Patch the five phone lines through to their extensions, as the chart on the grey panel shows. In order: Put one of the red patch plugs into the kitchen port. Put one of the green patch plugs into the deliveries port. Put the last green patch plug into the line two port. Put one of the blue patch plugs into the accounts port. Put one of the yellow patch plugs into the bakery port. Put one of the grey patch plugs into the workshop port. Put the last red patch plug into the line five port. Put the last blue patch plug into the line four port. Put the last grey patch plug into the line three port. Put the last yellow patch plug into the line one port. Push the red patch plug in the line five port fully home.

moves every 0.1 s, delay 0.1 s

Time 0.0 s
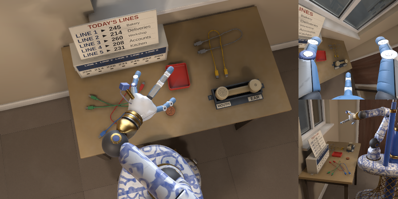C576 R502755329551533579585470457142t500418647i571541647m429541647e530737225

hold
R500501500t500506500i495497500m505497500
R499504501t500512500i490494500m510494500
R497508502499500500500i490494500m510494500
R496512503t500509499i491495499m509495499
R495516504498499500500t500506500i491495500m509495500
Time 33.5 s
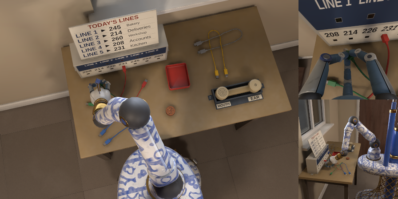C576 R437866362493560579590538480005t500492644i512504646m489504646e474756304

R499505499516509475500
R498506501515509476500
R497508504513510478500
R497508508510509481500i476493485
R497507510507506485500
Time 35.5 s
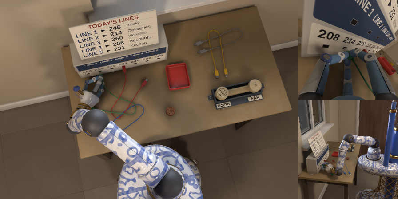C576 R436871371538516591593494463005t500493644i512504646m489504646e447787304

R499500505
R499500504
R499500505
R499501506
R500500501i476492485
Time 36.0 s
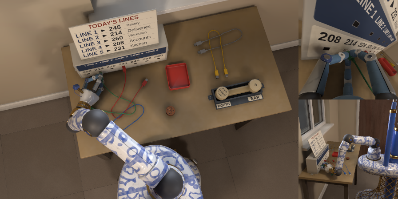C576 R436871373538516591592494462005t500494643i511505646m489505646e447788304

hold
Rm526492484
R500500500t500505497i475493485
hold
hold
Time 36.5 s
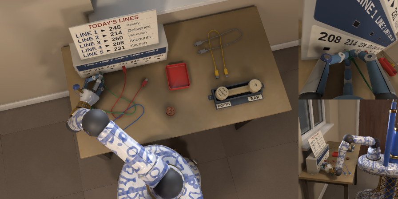C576 R436871372538516591593494463005t500493643i511505646m489505646e447788304

hold
R500500501499500500500
R500501501497500499500
R500502502497500498500t500505498
R500502503497500498500
R500502504m527493483
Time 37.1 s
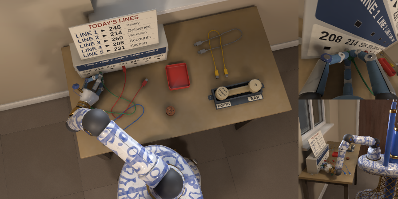C576 R436871373538519591592491463005t500494643i511506646m488505647e448787304

R500502505499500499500
R500502506
R500501506t500504498
R500501507
R500501508i476491485
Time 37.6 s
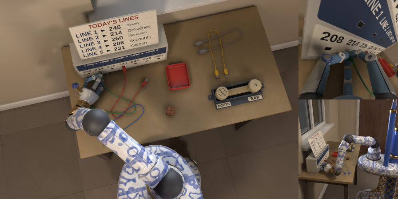C576 R435871373539519590592489463005t500494643i511507646m488505647e448788305

R501501500t499503498m528493482
hold
Rm529494482
hold
Rt499503499
Rt499503499
R500500500500500500500t499503499
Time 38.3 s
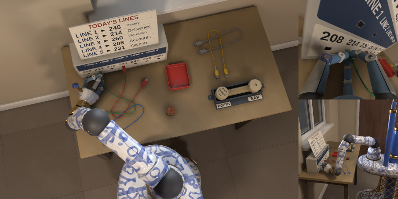C576 R435872373538519590592489463005t500494643i511506645m488505647e448788305

Rt499503498i477491485m529495481
Rt499503498
Rt499503498
R500500500499500500500t499502499i483493491m522495488
R501500500495500499500t500501500i495498498m507499497
R501500500493500499500t500499500i500501500m499500500
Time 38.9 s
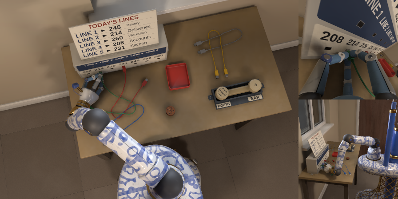C576 R435872373538519590592489463006t500493644i511506646m488504647e448787305

R501501500495500500500t500499500i501501500m499501500
Rt500498500i501501500m499502500
R501500496t500497500i502501500m499502499
R502500492500500503500t500494501i504502500m497504499
R502499490500500507500t500493502i504503500m497504499
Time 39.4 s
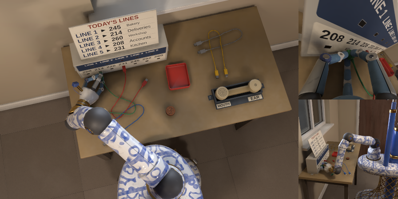C576 R436872372538525589592487464012t500490644i514508646m485506647e449784305

R502498491499501513500t500493502m498503500
R503497493498503523500t500495502i501501501
R503496495498503532500
R503495498498504540500t500498500m501500500
R504495500497505547500t500499500
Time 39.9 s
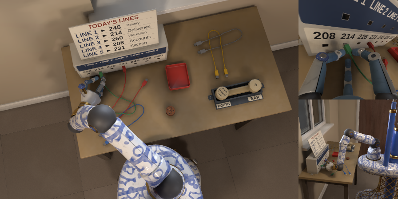C576 R437871368527540587588526461022t500482646i517510647m483509647e459772306

R506496502497505550500t500499500
R506496502497504549500
R506498501497504545500e540489517
R505499500498503539500t500503500i497498500m503499500
R503499501499502529500t500504500i495497500m504498500
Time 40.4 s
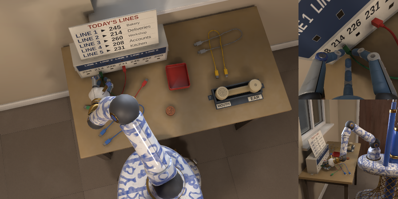C576 R439870368491553585533582453022t500481646i517510647m484509646e480762313

R502500501499501519500t500504500
R501500500499501510500t500504500i495497499m504498500
Rt500504500i495497499m504498500
R500500501t500504500i495497500m504498500
Rt500504500i496498500m504497500
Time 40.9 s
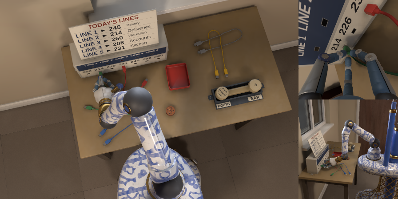C576 R439869368480550584510587451009t500488646i510506646m489507647e484763316

Rt500504500i496498500m504497500
Rt500504500i499500500m502499500
R500500501t500504500m500500499
Rt500505500i500500499
Rt500505500
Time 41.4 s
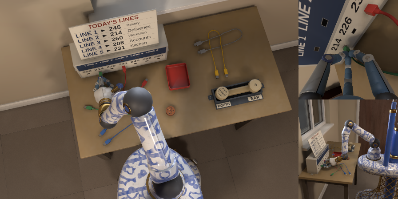C576 R439870369480550584511587451002t500493647i508505647m491505647e484763316

Rt500505500
Rt500501499i498498499m501499499
R499500503t500508495i489493494m510494494
R499500506t500515490i480488486m519489487
R499500507t500512493i484490490m515491491
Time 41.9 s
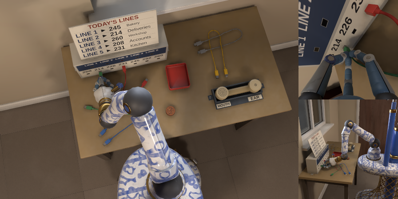C576 R439870369480550584511587451000t500496646i508506647m491506646e485764316

R498499509501500500500t500509495i487491492m513492493
R498499510t500504497i492494495m507495496
R498500511t500504498i493494496m506495497
R498500511
R498500509
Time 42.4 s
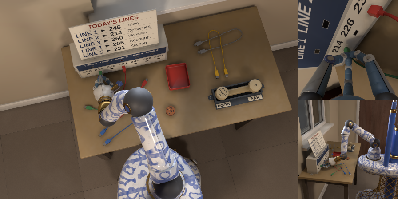C576 R438869371480550584511586451000t500497646i508506646m491506646e485764316

R498500509m507495497
hold
hold
R498501508
R500501504t500501499i495495497m505496497
R501501501t500493500i501499499m499500499
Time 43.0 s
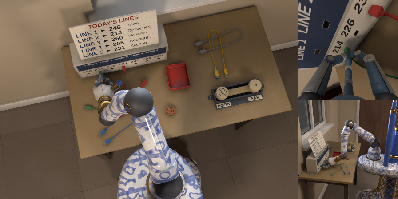C576 R438869371480550584511586451000t500497646i508507646m491506646e485763316

R501501499t500484501i509503500m493504500
R501500498t500483501i511505501m491505501
R501499496i509505501m490506501
R501498494m495503501
R501498496m498501500
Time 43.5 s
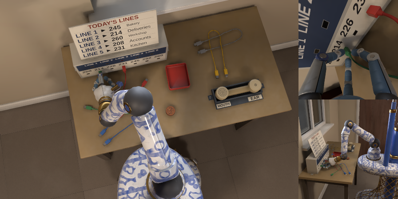C576 R439869370480550585511587452025t500479647i517510647m482510647e485763316

hold
hold
R501498496499499500500
R502495492498497499500
R503491487495495498500
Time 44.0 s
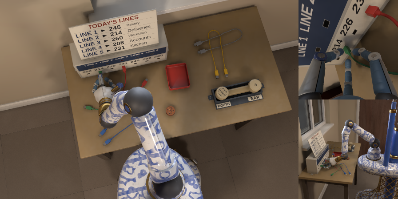C576 R439868368479551584512586451027t500478647i518511647m481511647e486761315

R503488484492492498500
R502486482489486496500
R502486481487481494500
R501487480486476493500
R500490480487472492500
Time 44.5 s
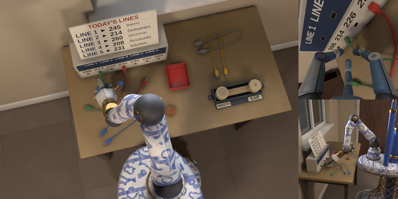C576 R440862358465567566531575441027t500478647i518511647m481511647e498746302

R501495479491469493500
R501500479495467495500
R501505479499466499500
R499510480501467504500
R497515483502470509500
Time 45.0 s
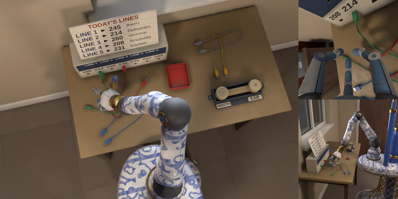C576 R439862344442576530568565465027t500478647i518511647m481511647e523751308

R495519486503474512500
R493519490503480512500
R491518493502486510500
R491514496500492506500
R493509498500496504500
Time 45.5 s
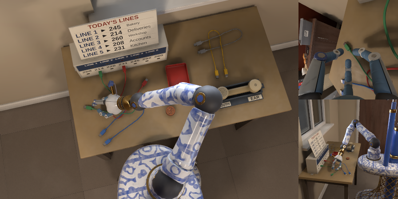C576 R435871337423563507563578494027t500478647i518511647m481511647e545780322

R496504499500498502500
hold
R500500500
hold
hold
R498501500500499500500
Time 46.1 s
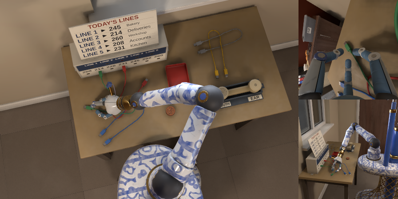C576 R433873337421561505561579496027t500478647i518511647m481511647e546784323

R496502500
R495502500500499500500
R496501499500499500500
R496502500500499500500
R495502500500499500500
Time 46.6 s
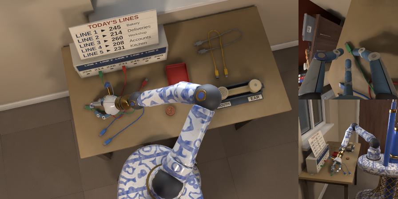C576 R431874337421561503561579497027t500478647i518511647m481511647e544785324

R495502500500499500500
R496502499500499500500
R496502499500499500500
R496502500500499500500
R496502500500498500500
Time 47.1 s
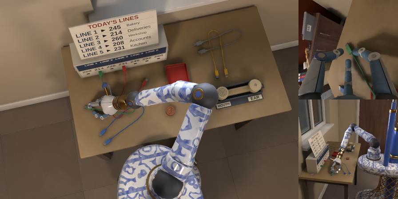C576 R428876337421561501561579498027t500478647i518511647m481511647e542787326

R496502500
R496503500
R497504500
R499504500
R499503500
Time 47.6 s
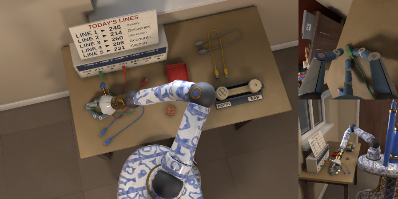C576 R427877337421561500561579499027t500478647i518511647m481511647e540789327

R499503500
R500500500
hold
R500499500
hold
hold
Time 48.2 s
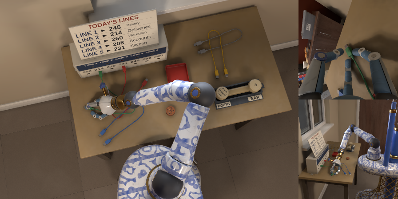C576 R426878337421561500561579499027t500478647i518511647m481510646e540789327

hold
R497500501500501500500
R494500502t500504499i498498500m502499500
R494500501500501500500t500506499i496497500m504498500
R496500501t500506500
R498501501501501500500t500505500i495498500m504498500
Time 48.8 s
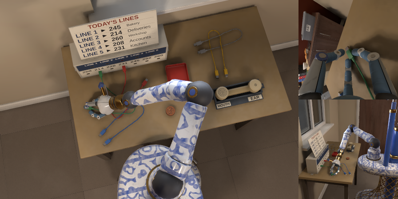C576 R424878337421561501561579498019t500483646i515509647m484509647e537788328

R499502500t500504500i495498500m504498500
Rt500505500i499500500m500501500
R500501500t500505500m500501500
Rt500502499i494498497m505498498
Rt500506496i487494493m512494494
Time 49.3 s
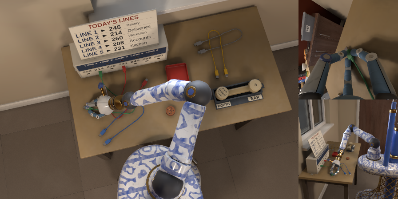C576 R424878338421561502561579499012t500490646i514507647m485507646e536788328

Rt500511492i480490488m519490489
Rt500512492i478489486m522489487
R500500500
Rt500507496i478492487m521492488
Rm521493488
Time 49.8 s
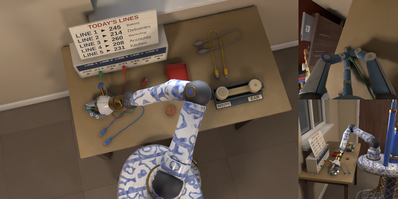C576 R424879338421561502561579499005t500494642i512503645m487503645e536788329

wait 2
R502496500500501500500
R503491501500503500500
R506484503500507500500i477493486
R510479506499511500500m522494487
R513477510500516501500
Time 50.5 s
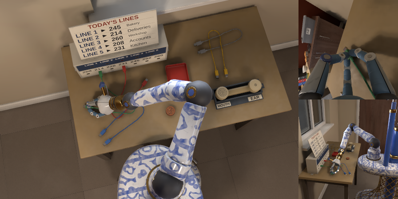C576 R426873339422561509561579493005t500494642i512503645m487503645e536779325

R516477514500522501500
R518479517500526501500
R518481518501529502500t500506497e476461480
R518483519501531501500
R519484520501531501500
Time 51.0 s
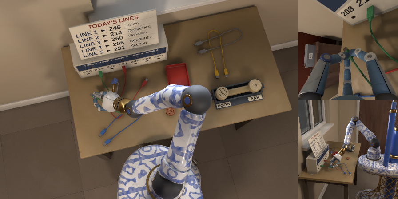C576 R436862349433560544550580467005t500494643i512503645m487504645e526758314

R519483520501531501500i477494486
R518483521501530500500i476494486
R515484522502528500500m522494487
R513486523502526500500
R509491522501521500500
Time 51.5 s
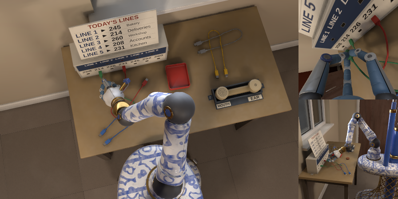C576 R447853361465557574524582448005t500494643i512504646m487504645e512748306

R504495519500515500500
R501498515500510500500m523495487
R499500510500506500500
R499500505i476494485
R500500502t500505497
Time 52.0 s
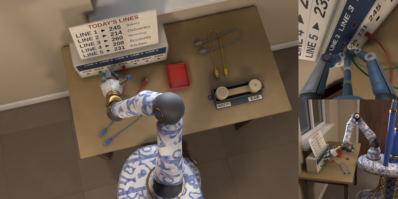C576 R450851370482557580512582444005t500495643i512504646m487504645e508749308

Ri475494485
hold
hold
R499500501500499500500
R499500503
R499500504500498500500t500504498
